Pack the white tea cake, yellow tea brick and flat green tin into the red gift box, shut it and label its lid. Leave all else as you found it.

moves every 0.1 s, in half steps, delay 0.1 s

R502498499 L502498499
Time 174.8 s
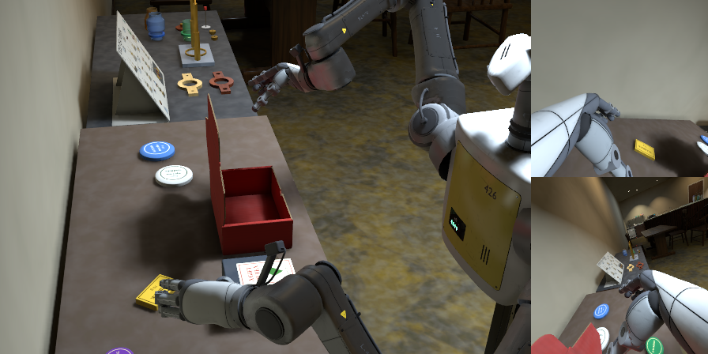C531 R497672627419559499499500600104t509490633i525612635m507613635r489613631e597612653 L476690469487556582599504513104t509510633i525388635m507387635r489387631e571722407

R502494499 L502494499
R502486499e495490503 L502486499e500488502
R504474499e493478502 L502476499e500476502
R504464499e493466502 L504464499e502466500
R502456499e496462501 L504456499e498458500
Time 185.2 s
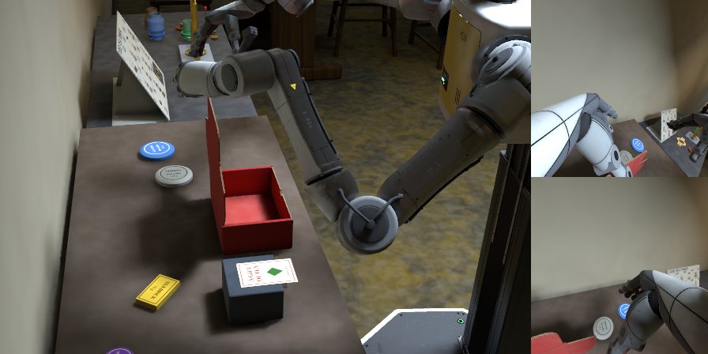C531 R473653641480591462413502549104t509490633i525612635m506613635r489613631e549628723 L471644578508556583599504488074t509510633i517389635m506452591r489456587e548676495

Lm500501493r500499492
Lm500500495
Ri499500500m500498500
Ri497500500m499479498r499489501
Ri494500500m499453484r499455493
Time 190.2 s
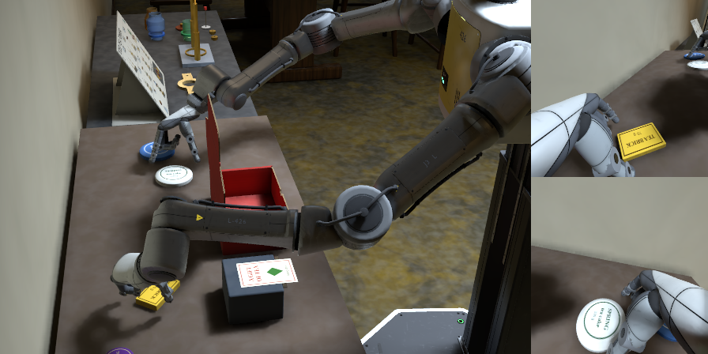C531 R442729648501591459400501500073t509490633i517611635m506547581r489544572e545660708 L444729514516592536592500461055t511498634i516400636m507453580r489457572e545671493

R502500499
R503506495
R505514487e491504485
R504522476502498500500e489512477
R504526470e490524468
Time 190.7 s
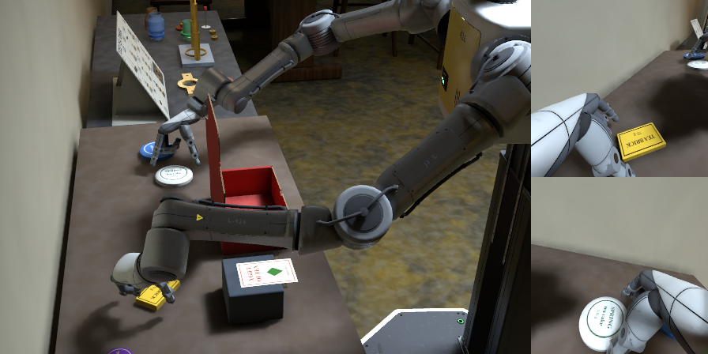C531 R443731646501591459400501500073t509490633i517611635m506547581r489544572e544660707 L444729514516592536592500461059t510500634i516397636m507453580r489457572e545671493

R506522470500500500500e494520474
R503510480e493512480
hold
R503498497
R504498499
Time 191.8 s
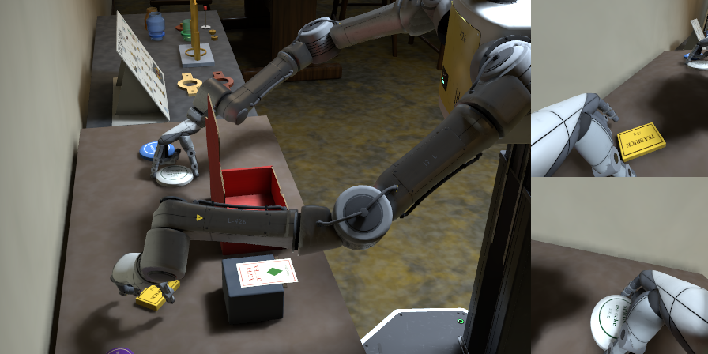C531 R443736640501591460400501500066t510495634i516607636m506547581r489544572e543665703 L444729514516592536592500461059t510500634i516397636m507453580r489457572e545671493

Rt500509502i501488503m500500497r500500497
Rt499515502i500480503m500500496
R502498500t500517502r500500497
Rt500518502m500500497r500500497
Rt500518502m500500497r500500497
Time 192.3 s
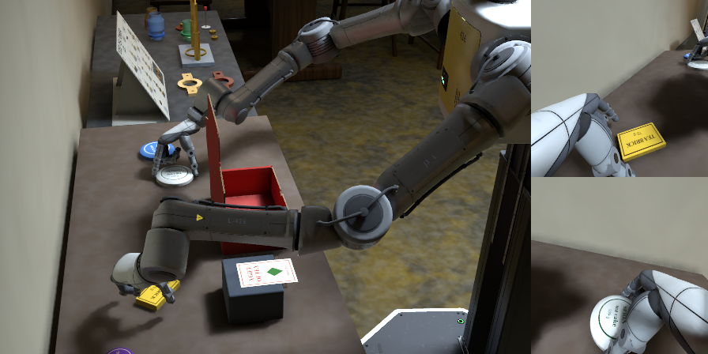C531 R443736640501591460400501500064t510496634i517605636m506547577r489544569e543665703 L444729514516592536592500461059t510500634i516397636m507453580r489457572e545671493

R504496501t500518502m500500497r500500497
R509486506500502500500t500518502i500484502m500500497r500501497
R517470513500506500500t500518502m500500497r500501497
R540454523500510500500t500518502m501500497r500501497
R560442530500512500500t500518502m501500497r500501497
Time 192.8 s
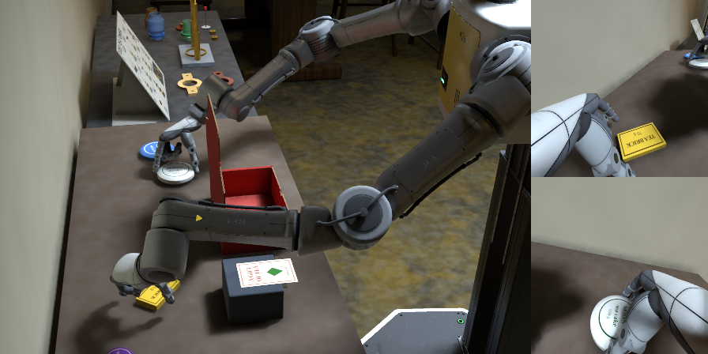C531 R444733642500592460400501502064t510496634i516605636m506547572r489545564e545664706 L444729514516592536592500461059t510500634i516397636m507453580r489457572e545671493

R575438531500512500500t500518502m500501497
R584440528498512500500t500518502r500501499
R591446517498510500500t500518502r500501499
R594450505500510498500t500518502e548480547
R595456485500510498500t500518502e537486534
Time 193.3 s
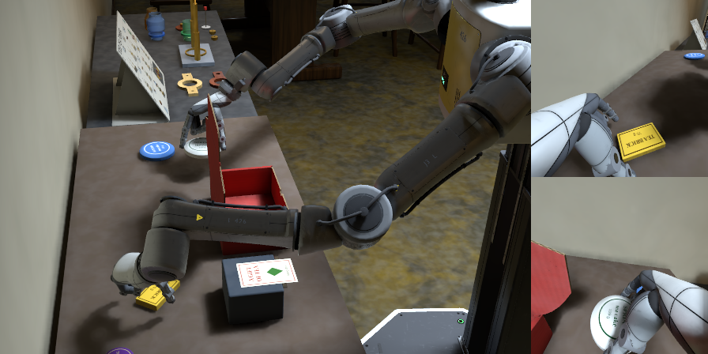C531 R467716649494592460401500515064t510496634i516605636m507548568r489546560e563660726 L445729514516592536592500460059t510500634i516397636m507453580r489457572e545671493

R591462466499510498500t500518502e527502517
R583470443499510498500t500518502e507520496
R571480425500510498500t500518502e488534474
R556492409500508498500t500518502e469546453
R540498401500506500500t500518502e457552435
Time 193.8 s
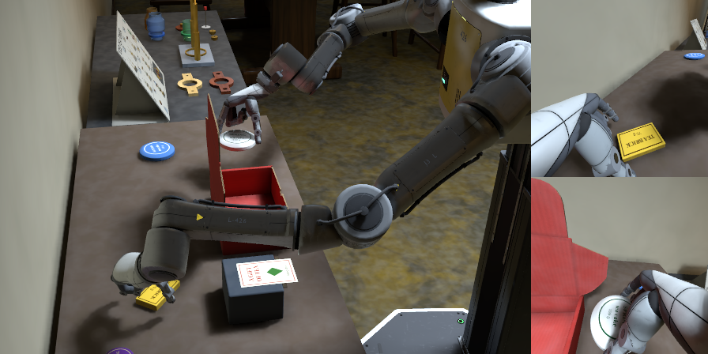C531 R488708636490592461403501525064t510496634i516605636m507548568r489547560e565666724 L445729514516592536592500461059t510500634i516397636m507453580r489457572e545670493

R529504396500506500500t500518502e450554421
R521506394500506498500t500518502e446550412
R515508392500504498500t500518502e448546404
R508510395500504500500t500518502e453540403
R503512402t500518502e460532405
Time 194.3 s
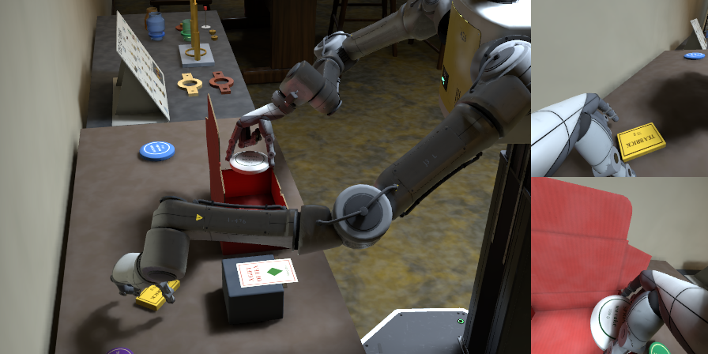C531 R494710608489592462405501531064t510496634i516605636m507548568r489547560e552680700 L444729514516592536592500461059t510500634i516397636m507453580r489457572e545671493

R500512413498504500500t500518502e468524413
R499508438t500518502e479514437
R499504465t500518502e487508462
R502500486t500518502e494504484
Rt500518502e497500495
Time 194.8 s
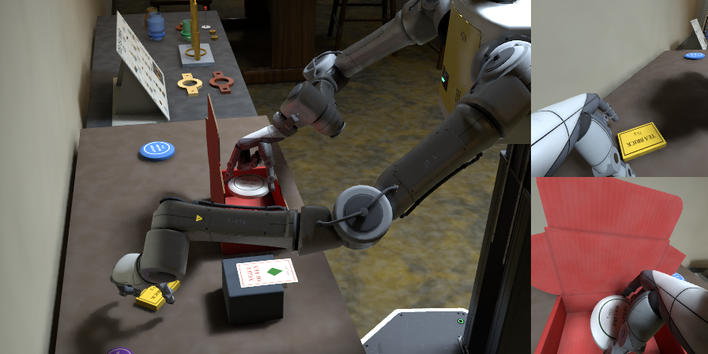C531 R494713590488592462406502533064t510496634i516605636m507548568r489547560e547684685 L444729513516592536592500461059t510500634i516397636m507453580r489457572e545671493

Rt500518502
Rt500518502
Rt500518502
Rt500518502
R501498504t500518502
Rt500518502
R501498502t499518502
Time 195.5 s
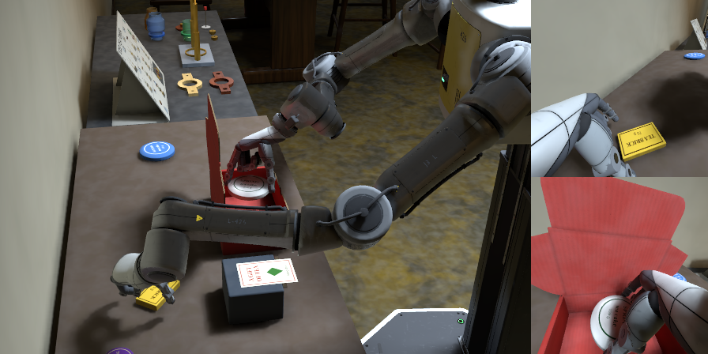C531 R493713590488591461406502533064t510496634i516605636m507548568r489547560e547684685 L444729513516592536592500461059t510500634i516397636m507453580r489457572e545671493

Rt499518502
Rt499518502
Rt499518502
R501506502t499518502
R500520502t499518502
R500542500t499518501
R500566500500502502500t499518501e519522497
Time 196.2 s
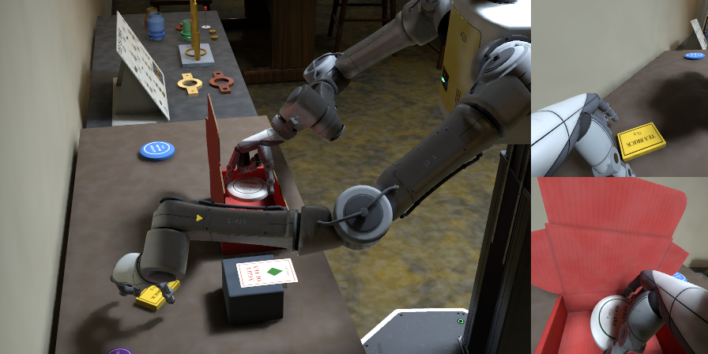C531 R493715590488591461406502533064t510496634i516605636m507548568r489547560e548685685 L444729513516592536592500461059t510500634i516397636m507453580r489457572e545671493

R498574501t499518501e519522497
R500566502t499518502
R501548502500500500500t499518502
R502530500t499518502
R502514500t499518502i501484502
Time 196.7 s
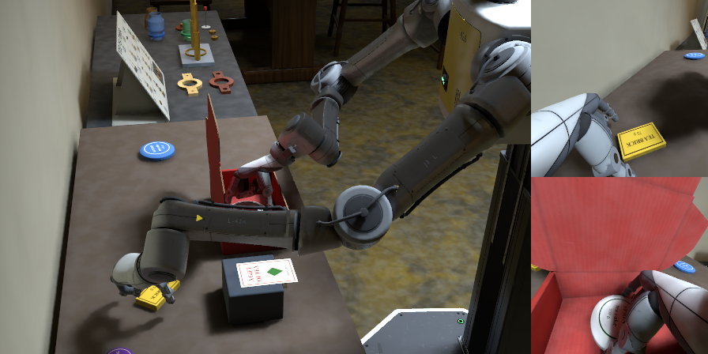C531 R492733590488591462406501534064t510496634i516605636m507548568r489547560e553691684 L444729514516592536592500461059t510500634i516397636m507453580r489457572e545671493

R501504502t499518502
Rt499518502
Rt499518501
Rt499517502i500485502
Rt500508501i500493501
Rt500499500i500499500
Ri500501500
Rt500499500
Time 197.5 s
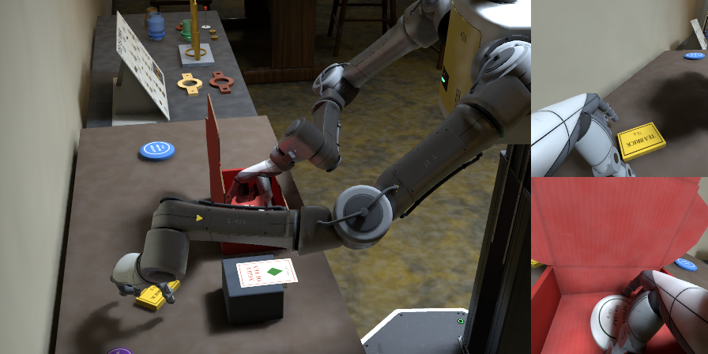C531 R492735590487591461406501534066t509495634i517606636m507548568r489547560e554692684 L444729513516592536592500461059t510500634i516397636m507453580r489457572e545671493

hold
Ri500501500
Rt500498500i500503499
hold
Ri499502500m500499504r500498504 Lt500502500i500499500
R502490500t500504500m500499512r500497511 L504502507t500499500i500503500
R502476500t500504501i500498501 L507508514t500497500i500504500
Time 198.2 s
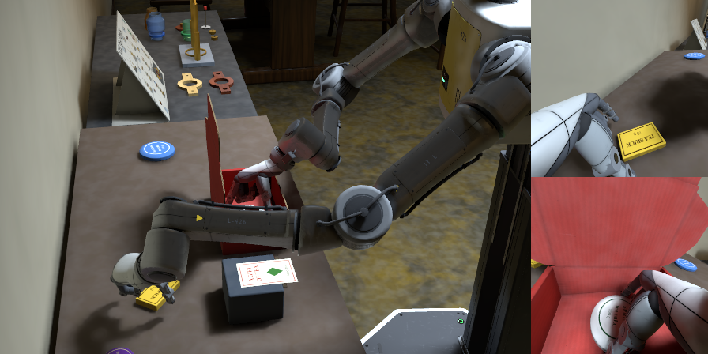C531 R492735590487591461406501534070t509492634i517608636m507548569r489546561e554692684 L444729513516592536592500461060t510501634i516397636m507453580r489457572e545671493

R501450502t500510502i500489503m500500504r500500504e481480503 L510518525t500497500i500504500
R503424503t500499499i500496500m500500502r500500502e472470505 L516526535t500498500i500504500
R511414515500508500500t500499499i500499500e478474505 L518526536t500498500i500504500
R522414535500520500500t499504501i500495501m500500499r500500499e490484506 L515516529i500504500
R532434560502528500500t499513502i500489501m500500496r500500497e506496518 L510506519t500498500i500504500
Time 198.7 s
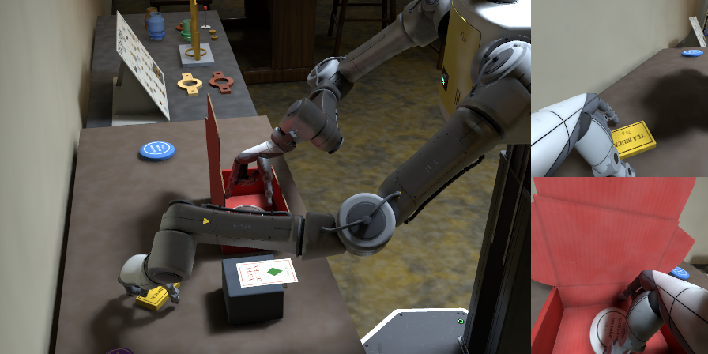C531 R494717592485591462408501538060t510497634i517600637m507547580r489543571e549686686 L447735521516592536592500461052t511497634i516404636m507453580r489457572e549677495

R539458580502530500500t499515502i500489501e523506533 L506500510t500498500i500504500
R540482593500530500500t499510500m500500497r500500497e536510546 Li500504500
R537500598500528498500t498505500i500497500m500500497r500500497e545508557 Lt500498500i500504500
R534514600502526499500t498503499i500498499m500500497r500500497e553508561 Li500504500
R532526599502524500500t498484497i500517497m500500506r500500505e560506563 Lt500498500i500504500
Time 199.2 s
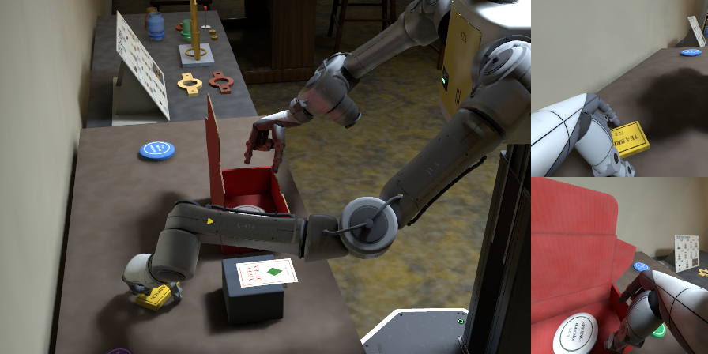C531 R502710612476591466419501559039t512512637i517588639m507547575r489544566e557688696 L448736523516592536592500461048t511495634i516410636m507453580r489457572e549677495

R527538596502522500500t498488498i500514498m500500506e565506562 Li500505500
R524548593502522500500t498487498i500514498m500500505e566502558 Lt500498500i500505500
R517554585500520500500e560500548 Li500505500
R512558575500518500500e554500539 Lt500498500i500506500
R507550560502516500500 Li500506500
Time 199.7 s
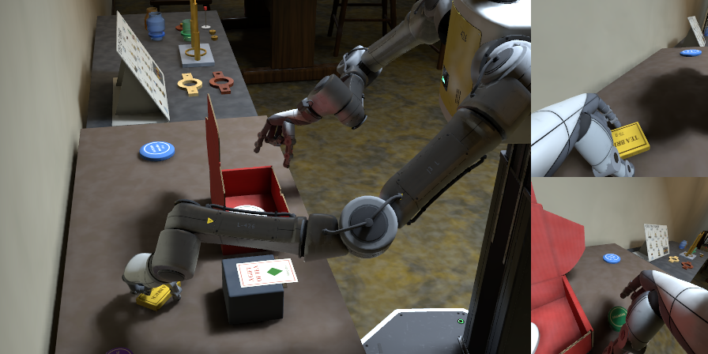C531 R508722640469591473435501576062t510497634i516605636m507547580r489544571e578689715 L448736523516592536592500461041t511492634i516417636m507453580r489457572e549677495

R505534538502510500500 Li500506500
R504518517 Lt500498500i500506500
R502506507500502500500 Li500506500
Lt501498500i500507500
Lt500500499i500503499
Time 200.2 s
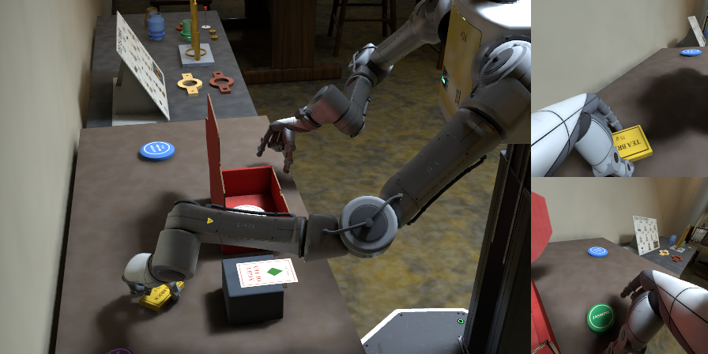C531 R509729648468591475439500580063t510497634i516605636m507547580r489544571e582689717 L448736523516592536592500461036t512491634i516424636m507453580r489457572e549677495

Lt500493500i501509498m500500499r500500498
Lt501485499i502514496m500500496r500500497
R502498499 Lt501481499i502516496r500500497
R503498497 L502498499t501482499m500500497r500500497
Lt501480498i502518495m500500497r500500497
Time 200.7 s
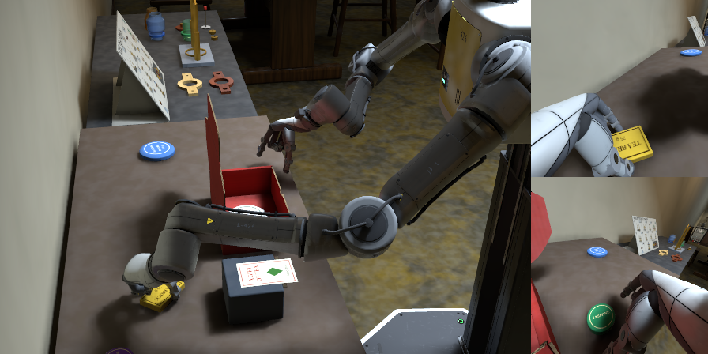C531 R509729648468591475440500580063t510497634i516605636m507547580r489544571e582689717 L448736523516592536592500461034t512490634i517428636m507453576r489456568e549677495

Lt501480498m500500497r500500497
Lt501480498m500500497r500499497
Lt501481498m500500497r500499497
L504496499t501481498i503519495m500500497r500499497
L508484500500498500500t501481498m500500497r500499497
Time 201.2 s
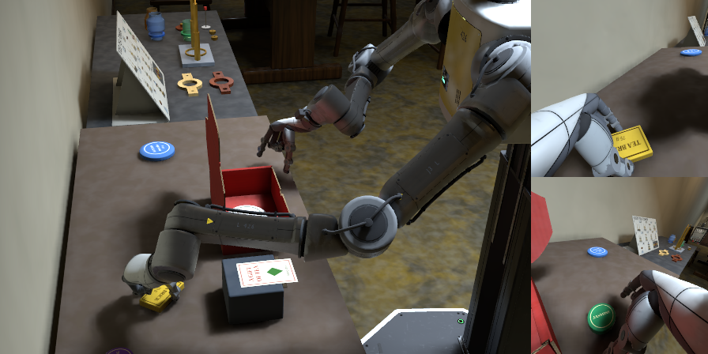C531 R509729647468591475440500580063t510497634i516605636m507547580r489544571e582689717 L448736522516592536592500461034t512490634i516427636m507453572r489455563e549677495

L515466500500496500500t501481498m500499497
L530444497500494500500t501481498r500499498
L545428495500490500500t501481498r500499499
L561422495500490500500t501481498
L574424494502490500500t501481498
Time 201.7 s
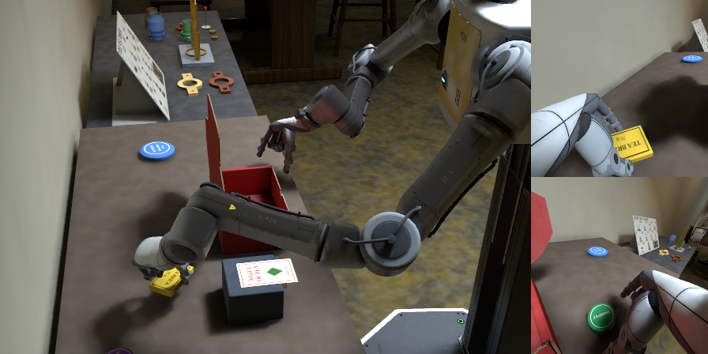C531 R509729647468591475440500580063t510497634i516605636m507547580r489544571e582689717 L457721521513592536594500467034t512490634i517428636m507452568r489454560e561681482

L582434494502488499500t501481498
L587442498502488499500t501481498
L592452503502488499500t501481498
L598460511500488498500t501481498
L599470523500488498500t501481498
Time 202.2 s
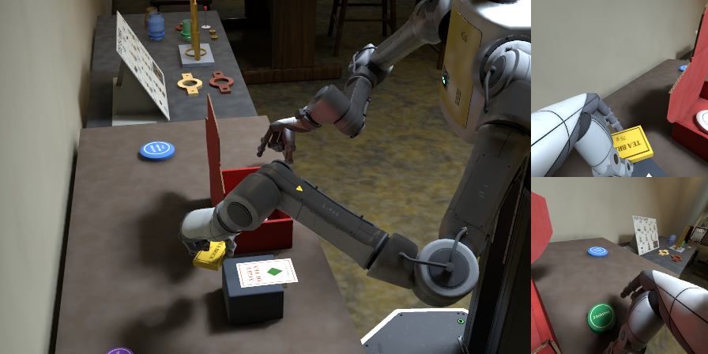C531 R509729647468591475440500580063t510497634i516605636m507547580r489544571e582689717 L478707521508592538598501478034t512490634i517428636m507452568r489454560e578684471

L596480537502488499500t501481498
L586490553502488499500t502481499
L573498570500486498500t502481499
L554506586500488498500t502481498
L537512596500490498500t502480498
